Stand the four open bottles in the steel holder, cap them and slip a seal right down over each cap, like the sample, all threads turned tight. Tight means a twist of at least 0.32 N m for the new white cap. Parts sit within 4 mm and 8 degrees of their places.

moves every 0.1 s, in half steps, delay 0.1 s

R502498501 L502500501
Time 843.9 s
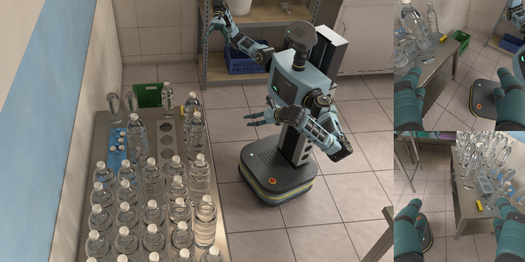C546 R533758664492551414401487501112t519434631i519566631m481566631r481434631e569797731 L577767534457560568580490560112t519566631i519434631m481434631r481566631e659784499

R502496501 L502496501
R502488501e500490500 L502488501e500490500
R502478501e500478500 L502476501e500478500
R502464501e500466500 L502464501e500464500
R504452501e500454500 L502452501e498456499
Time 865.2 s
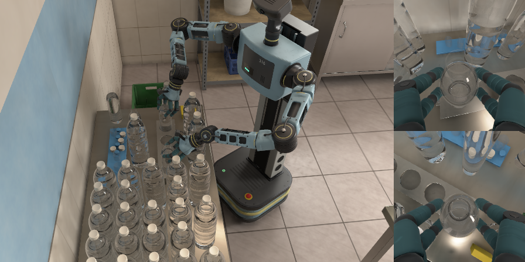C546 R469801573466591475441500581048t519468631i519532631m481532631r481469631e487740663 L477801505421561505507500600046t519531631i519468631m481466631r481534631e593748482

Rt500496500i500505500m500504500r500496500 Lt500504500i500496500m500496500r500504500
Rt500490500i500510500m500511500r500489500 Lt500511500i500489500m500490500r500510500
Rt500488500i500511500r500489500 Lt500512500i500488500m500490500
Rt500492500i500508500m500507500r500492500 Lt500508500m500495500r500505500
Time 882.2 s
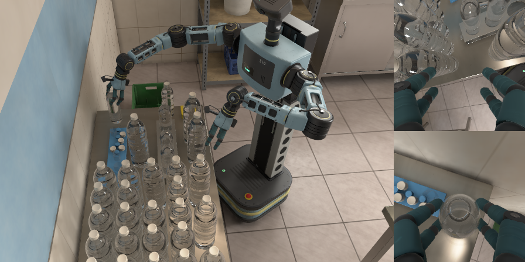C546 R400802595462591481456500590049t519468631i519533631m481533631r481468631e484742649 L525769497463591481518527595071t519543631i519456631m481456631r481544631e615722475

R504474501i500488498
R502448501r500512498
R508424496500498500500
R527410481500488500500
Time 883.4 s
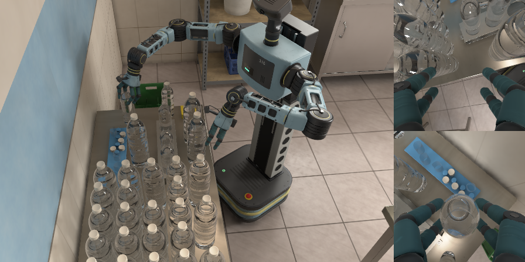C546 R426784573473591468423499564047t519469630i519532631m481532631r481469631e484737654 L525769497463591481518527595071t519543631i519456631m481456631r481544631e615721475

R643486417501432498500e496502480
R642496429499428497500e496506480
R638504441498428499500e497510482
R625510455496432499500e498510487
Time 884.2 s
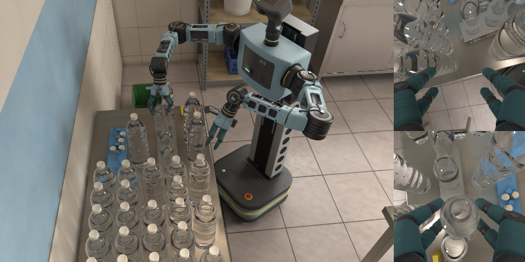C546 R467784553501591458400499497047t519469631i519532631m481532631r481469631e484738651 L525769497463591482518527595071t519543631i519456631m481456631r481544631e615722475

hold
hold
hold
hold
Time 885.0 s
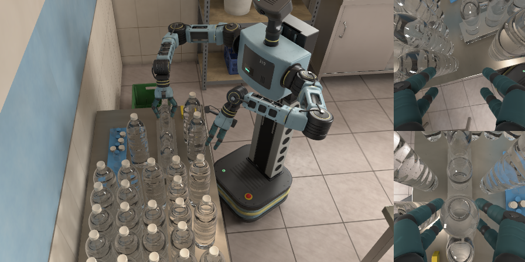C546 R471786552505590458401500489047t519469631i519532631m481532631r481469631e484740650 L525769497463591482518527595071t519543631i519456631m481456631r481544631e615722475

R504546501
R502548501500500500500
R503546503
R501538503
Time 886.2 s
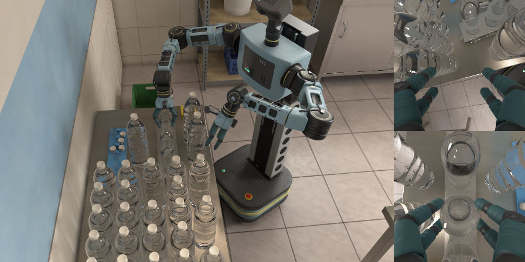C546 R471801551505590458401500488047t519469630i519532631m481532631r481469631e484745649 L525769497463591481518527595071t519543631i519456631m481456631r481544631e615722475

Rt500499500i500499500m500501500r500501500
Rt500498500i500502500m500502500r500498500
Rt500496500i500504500m500504500r500496500
Rt500490500i500511500m500510500r500489500
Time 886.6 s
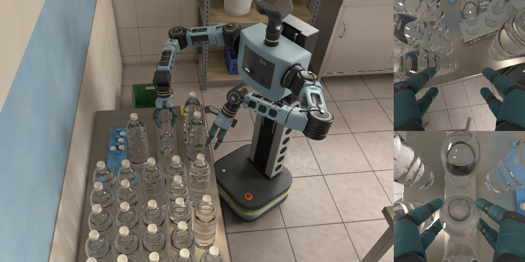C546 R471801551505590458401500488050t519467631i519533631m481534631r481468631e484745649 L525769497463591482518527595071t519543631i519456631m481456631r481544631e615722475

Rt500489500i500511500m500511500r500487500
Ri500508500m500507500r500491500
R501498503t500497500i500503500r500496500
hold
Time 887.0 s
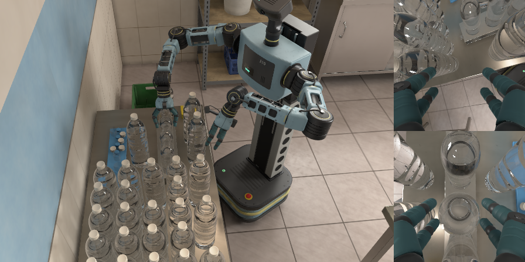C546 R471801551505590458401500488070t519457631i519543631m481543631r481457631e484745649 L525769497463591482518527595071t519543631i519456631m481456631r481544631e615722475

Rt500501500r500501500
hold
hold
hold
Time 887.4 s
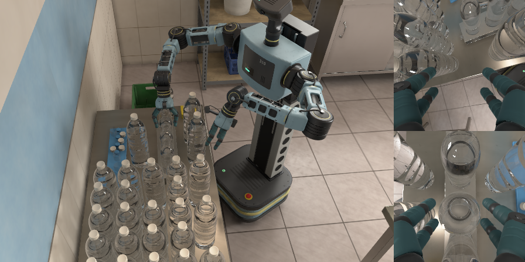C546 R471801551505590458401500488071t519457631i519543631m481543631r481457631e484745649 L525769497463591482518527595071t519543631i519456631m481456631r481544631e615722475

hold
R502492501
R502478501
R502454501
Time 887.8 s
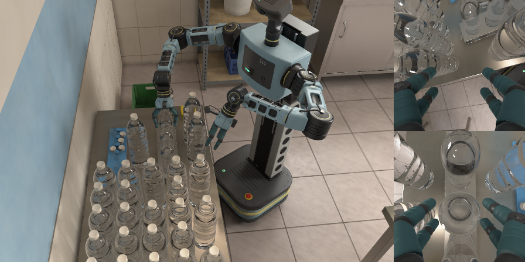C546 R471801551505590458401500488070t519457631i519543631m481543631r481457631e484745649 L525769497463591481518527595071t519543631i519456631m481456631r481544631e615722475

R502424501
R501398503e494460498
R499380504502502501500
R486372517508510509500
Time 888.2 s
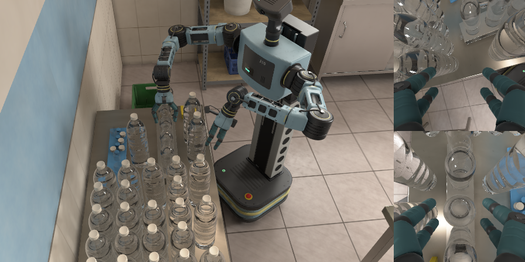C546 R471791551505590458401500488070t519457631i519543631m481543631r481457631e484742650 L525769497463591481518527595071t519543631i519456631m481456631r481544631e615722475

R467372538517524520500
R447374561521538532500
R431378579523546539500
R421386592522544538500
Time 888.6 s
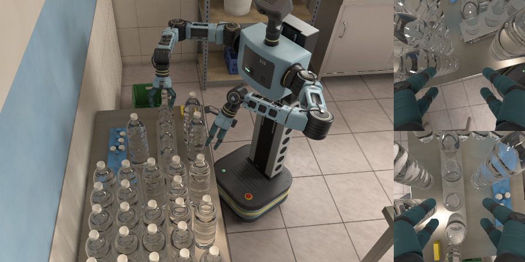C546 R466771556493593464400492498070t519457631i519543631m481543631r481457631e483733650 L525769497463591482518527595071t519543631i519456631m481456631r481544631e615722475

R413394603517536533500e511454533
R410408612514528523500e515462545
R405420621510518516500
R404434627508514509500
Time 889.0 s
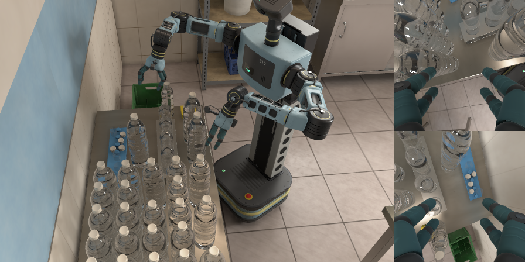C546 R453753572470592477405473518070t519457631i519543631m481543631r481457631e485725656 L525769497462591482518527595071t519543631i519456631m481456631r481544631e615722475

R400446630508512507500
R404460625508514507500
R409472616510514509500
R424482596510514509500
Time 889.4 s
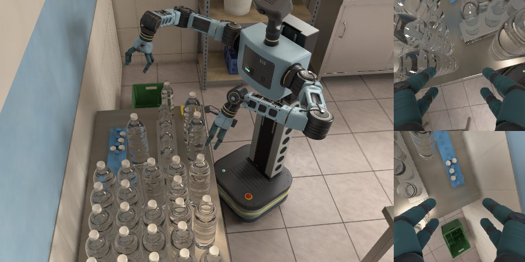C546 R437744592464592483408468523070t519457631i519543631m481543631r481457631e488724664 L525769497462591482518527595071t519543631i519456631m481456631r481544631e615722475

R442490572508510509500
R465494546506508506500
R482498524
hold
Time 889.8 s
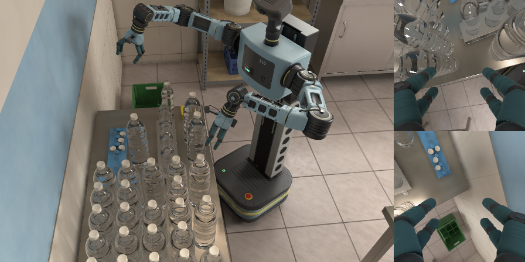C546 R426741605460591489411464528070t519457631i519543631m481543631r481457631e489724667 L525769497463591481518527595071t519543631i519456631m481456631r481544631e615722475

hold
hold
hold
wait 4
B499499503
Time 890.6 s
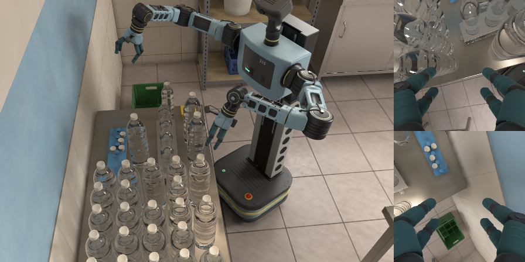C546 R425741606459591490412463528070t519457631i519543631m481543631r481457631e489724667 L525769497463591481518527595071t519543631i519456631m481456631r481544631e615722475

B498497511
B495494524
R504498501 B492491537
B490488549
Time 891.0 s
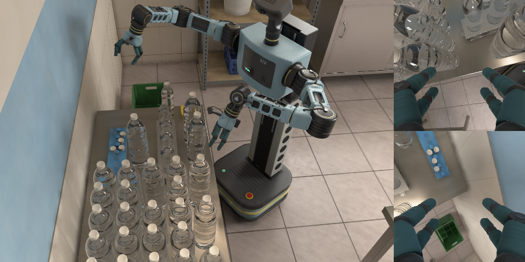C546 R424742600459591488410463524070t519457631i519543631m481543631r481457631e487724665 L530769495464591480514527595071t519543631i519456631m481456631r481544631e619722477

B488485558
B486483567
B485481573
B485480578
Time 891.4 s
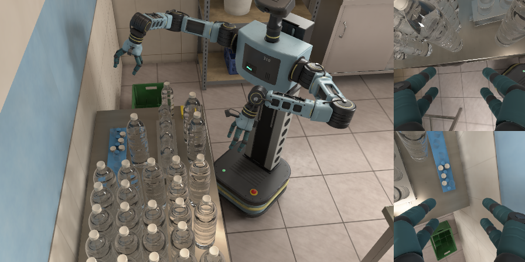C546 R428741578462591481408463508070t519457631i519543631m481543631r481457631e479724654 L550769493468591474497527596071t519543631i519456631m481456631r481544631e639722489

B485480580
B484480580
B484480577
B485481572
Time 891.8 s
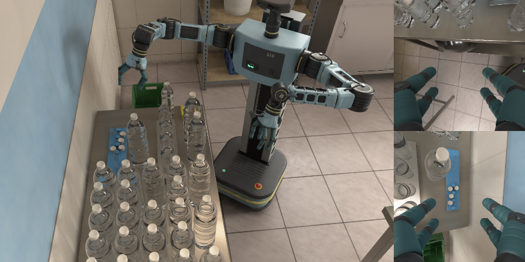C546 R437742550467591473408463487070t519457631i519543631m481543631r481457631e470724635 L575769495474591467475527593071t519543631i519456631m481456631r481544631e663722511

B487483566
B489486558
B491488548
B493491536
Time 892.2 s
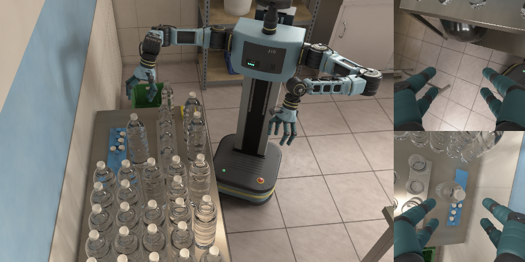C546 R449741529473591468412463470070t519457631i519543631m481543631r481457631e465724618 L595769501481591463459527587071t519543631i519456631m481456631r481544631e679722535

B495494523
B497498510
hold
hold
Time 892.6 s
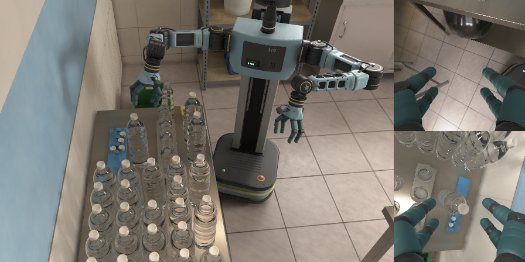C546 R454742524475591466414463465070t519457631i519543631m481543631r481457631e464724612 L601769504483591462454527584071t519543631i519456631m481456631r481544631e684722544

hold
hold
hold
R494506511499506497500t499506500i500495500m500495500r500505500
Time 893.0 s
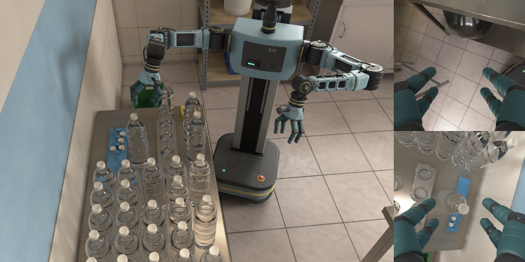C546 R454742524475591466414463465070t519457631i519543631m481543631r481457631e465724612 L601769504483591462454527584071t519543631i519456631m481456631r481544631e684722544

R485516521497516495500t499513500i500488500m500488500r500512500
R465536539495532490500t500513500i500488500m500488500r500512500
R446556559490546484500t500512500i500488500m500488500r500512500
R424576575487560481500t500505500i500495500m500495500r500505500
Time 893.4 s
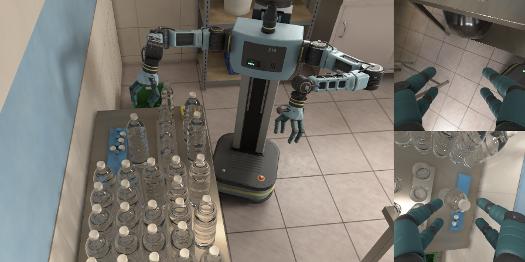C546 R452744526474591467411465472052t518467631i519535631m481535631r481465631e464725614 L601769504483591462454527584071t519543631i519456631m481456631r481544631e684722544

R410592585488566479500t500504500i500495500m500495500r500505500
R401602580490564478500i500496499m500496499r500504499
R398612571494556479500t500508498i500486497m500486497r500514497
R409622562500546479500t500502500i500495499m500495499r500505499
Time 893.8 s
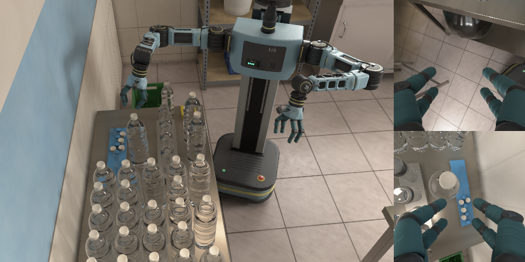C546 R436760539474592470403476510038t519473631i519528631m481528631r481473631e462730628 L601769504483591462454527584071t519543631i519456631m481456631r481544631e684722544

R425628558505540478500t500499501i500500501m500501501r500499501
R443632560510538476500
R457632564512538476500i500504501m500504501
R466630567512538476500t500499500
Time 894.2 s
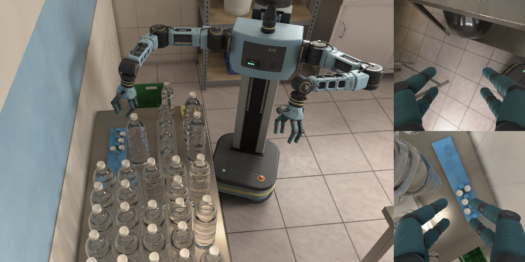C546 R424781549480596478406488532035t519474631i519525631m481526631r481475631e462732632 L601769504483591462454527584071t519543631i519456631m481456631r481544631e684722544

R472626569514538477500r500499500
R477624568514540477500
R479622567515540478500
R482616564517538480500
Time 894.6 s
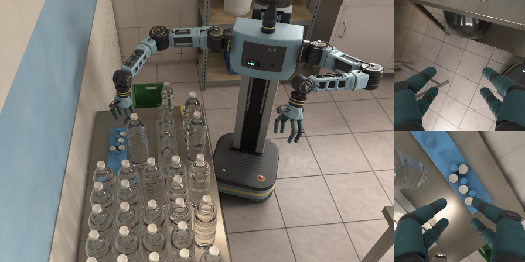C546 R419803560490599489414497551037t519474631i519526631m481526631r481474631e462735632 L601769504483591462454527584071t519543631i519456631m481456631r481544631e684722544

R485606560516534484500e502522467
R489582549512528489500
R493558536509520492500
R498530520506512495500
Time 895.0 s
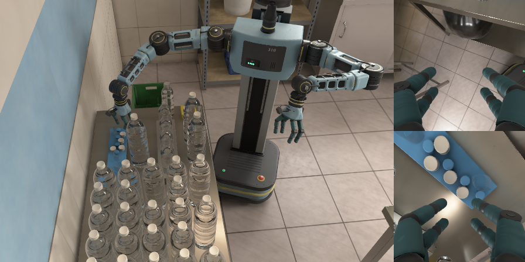C546 R416819569499600498425500567037t519474631i519526631m481526631r481474631e462739627 L601769504483591462454527584071t519543631i519456631m481456631r481544631e684722544

hold
R501502504
hold
hold
hold
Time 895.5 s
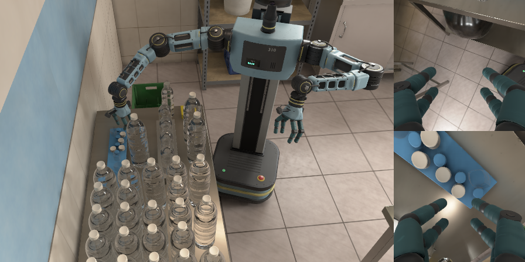C546 R416822571500600500428500569037t519474631i519526631m481526631r481474631e462740625 L601769504483591462454527584071t519543631i519456631m481456631r481544631e684721544

R503508497
R504520495499500502500
R504534495
R503542497
R503546499
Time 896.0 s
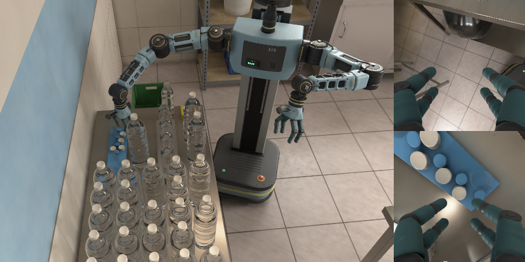C546 R416825570500600500428500569037t519474631i519526631m481526631r481474631e463741624 L601769504483591462454527584071t519543631i519456631m481456631r481544631e684721544

R503546499
R502540501
R504532501
R504520501
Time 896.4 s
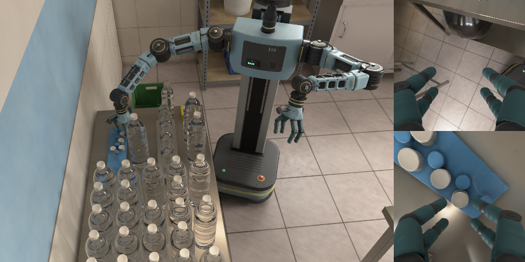C546 R416833570500600500428500569037t519474631i519526631m481526631r481474631e464745620 L601769504483591462454527584071t519543631i519456631m481456631r481544631e684721544

hold
hold
hold
hold
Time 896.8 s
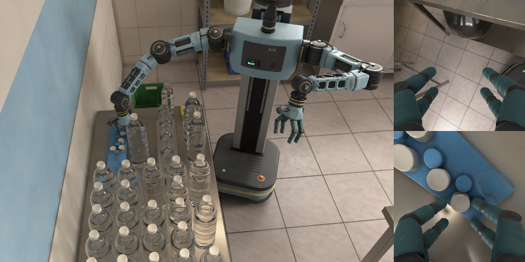C546 R416836570500600500428500569037t519474631i519526631m481526631r481474631e464746619 L601769504483591462454527584071t519543631i519456631m481456631r481544631e684721544

Rt500512500i500488500m500488500r500512500
hold
Rt500509500i500491500m500492500r500508500
Rt500506497i500488496m500491497r500510496
Rt500516492i500473487m500479489r500522488
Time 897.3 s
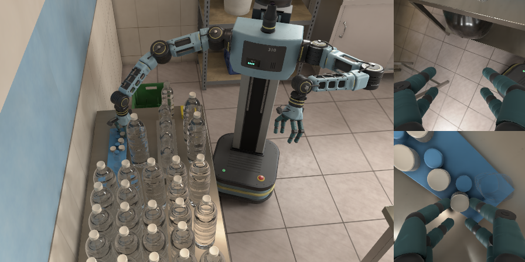C546 R416836570500600500428500569025t519480632i519522632m481517631r481483631e464746619 L601769504483591462454527584071t519543631i519456631m481456631r481544631e684721544

Rt500523487i500463478m500470481r500531480
R502490501t500524488i500463478m500474483r500526483
R502478501t500524488i500463478m500479487r500520487
R503452499497490503500i500462477
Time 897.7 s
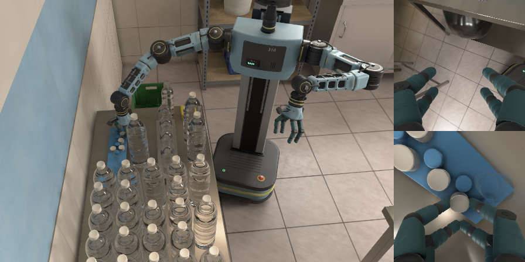C546 R416835570500600500428500569022t519481630i519520631m481506625r481495625e464746619 L601769504483591462454527584071t519543631i519456631m481456631r481544631e684721544

R504426495495474509500m500480487
R508412488492448518500
R511420478489418530500
R515432471489396541500
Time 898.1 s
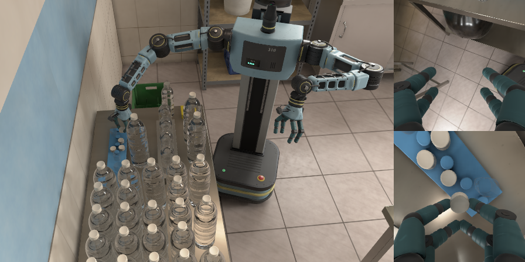C546 R416824568494600497417497556022t518482630i519520631m481506626r481495625e463741625 L601769504483591462454527584071t519543631i519456631m481456631r481544631e684721544

R521440467494382546500
R528436465502378547500
R536426465511376545500
R545410464520378542500
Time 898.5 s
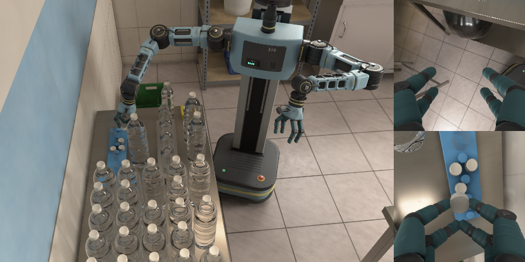C546 R419814563475595484404474495022t518482630i519520631m481506626r481495625e462736636 L601769504483591462454527584071t519543631i519456631m481456631r481544631e684721544

R555398465527378540500
R561386465533378535500
R569378467538378533500
R574382473542378526500
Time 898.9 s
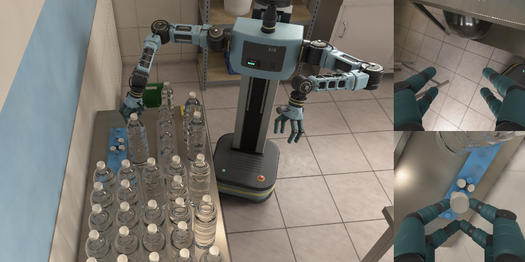C546 R427798556468592477437461433022t518482630i519520631m481506626r481495625e463732642 L601769504483591462454527584071t519543631i519456631m481456631r481544631e684721544

R579392481546378521500
R582410492548378513500
R587430504550378507500
R589448517549378499500
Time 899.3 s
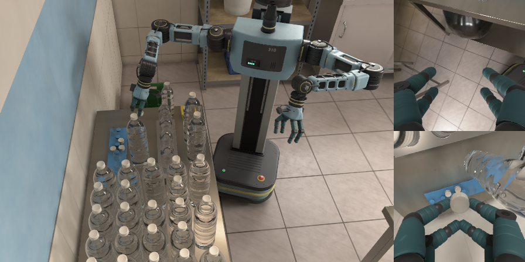C546 R440781554471593479500479402022t518482630i519520631m481506626r481495625e463731641 L601769504483591462454527584071t519543631i519456631m481456631r481544631e684721544

R592466527547376492500
R590480533545378485500
R589494538540382479500
R577502537532398477500
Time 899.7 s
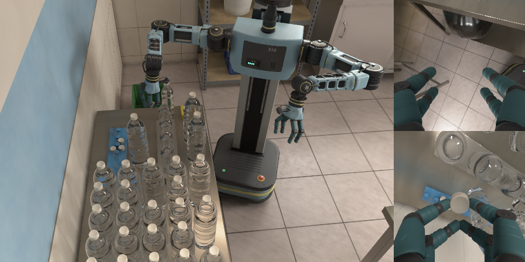C546 R454776558485598489563501422022t518482630i519520631m481506626r481495625e463731640 L601769504483591462454527584071t519543631i519456631m481456631r481544631e684721544

R561506532524422478500
R541506523516450482500
hold
hold
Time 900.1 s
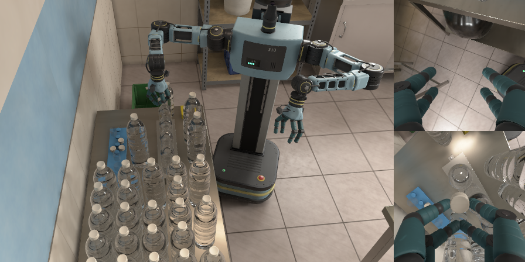C546 R463776563498600499590501456022t518482630i519520631m481506626r481495625e463731639 L601769504483591462454527584071t519543631i519456631m481456631r481544631e684721544

hold
Rt500523490i500462476
R502498501500500500500
R503498503
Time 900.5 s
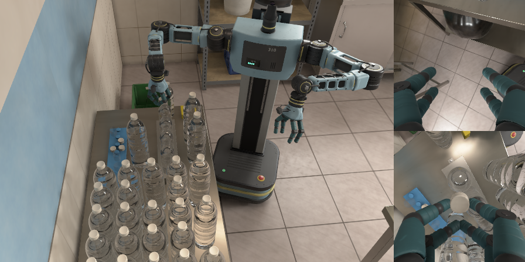C546 R464777563500600500591500458022t518482630i519520631m481506626r481495625e463731639 L601769504483591462454527584071t519543631i519456631m481456631r481544631e684721544

R506502508
R508506515
R512512523
R512514527
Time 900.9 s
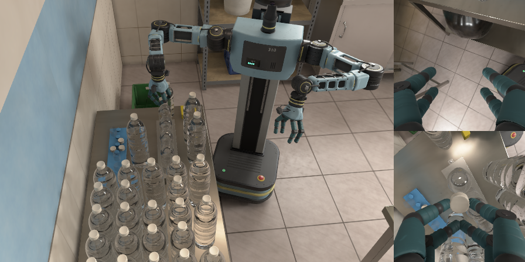C546 R465777564500600500591500458022t518481630i519520631m481506626r481495625e463731640 L601769504483591462454527584071t519543631i519456631m481456631r481544631e684721544

R511516524
R509516518500496500500
R510514509500480500500
R510510503500458500500
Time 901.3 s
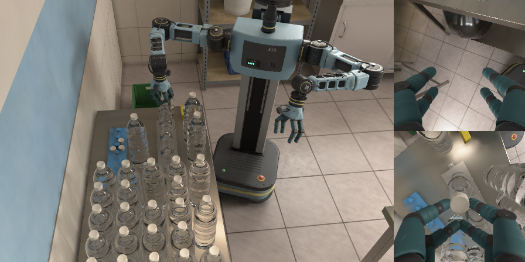C546 R466780567500600500591500459022t518481630i519520631m481506626r481495625e464730644 L601769504483591462454527584071t519543631i519456631m481456631r481544631e684721544

R515506500500426500500
R519504500500398500500
R523502501500376500500
R523502505500366500500
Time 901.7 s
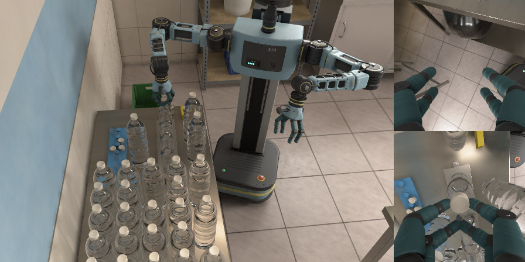C546 R468781567500600500600500500022t518481630i519520631m481506626r481495625e464730644 L601769504483591462454527584071t519543631i519456631m481456631r481544631e684721544

R522502509500360500500
R521502513500358500500
R518502516500360500500
R515504519500368500500
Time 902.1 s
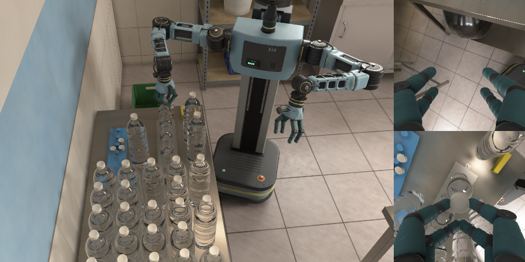C546 R472782569500600500572500570022t518481630i519520631m481506626r481495625e464729645 L601769504483591462454527584071t519543631i519456631m481456631r481544631e684721544

R511506518500386500500
R507508517500408500500
R505506510500440500500
R502502507500468500500
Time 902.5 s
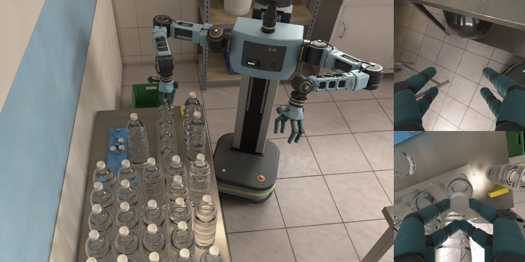C546 R473783571500600500517500598022t518481630i519520631m481506626r481495625e464728647 L601769504483591462454527584071t519543631i519456631m481456631r481544631e684721544

R501500503i500461475
hold
hold
hold
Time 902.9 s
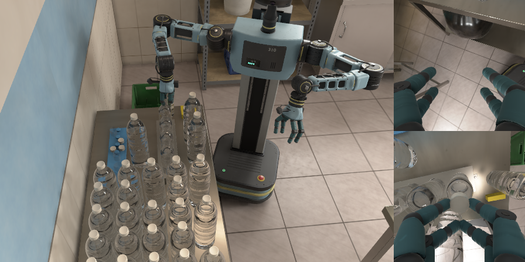C546 R473783571500600500508500600022t518481630i519519631m481506626r481495625e465728647 L601769504483591462454527584071t519543631i519456631m481456631r481544631e684721544

R501504503t500526488i500458470m500475482r500524483
R501508503500502500500t500527487i500457468m500474481r500525481
R500510500500514500500
R499510496500532500500
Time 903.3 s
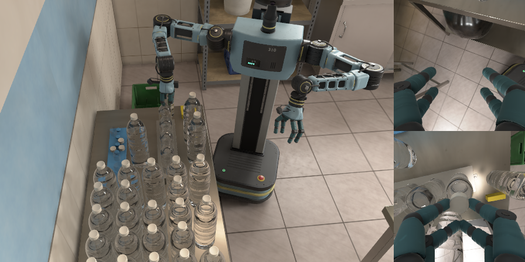C546 R473784572500600500509500600022t518481630i519519630m481505626r481496625e465728648 L601769504483591462454527584071t519543631i519456631m481456631r481544631e684721544

R497510491498564499500
R494508486498592499500
R491508482498618499500
R488508484501632498500
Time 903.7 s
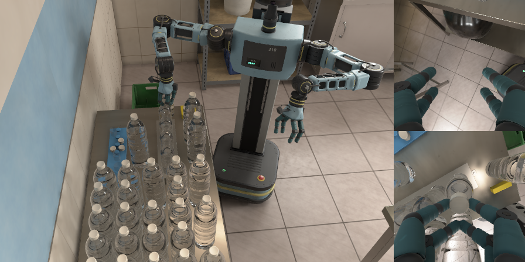C546 R473784570499600500536500593022t518481630i519519630m481505626r481496625e464728646 L601769504483591462454527584071t519543631i519456631m481456631r481544631e684721544

R483508486501642498500
R480508490501644498500
R477508493498646499500
R478508497498646499500
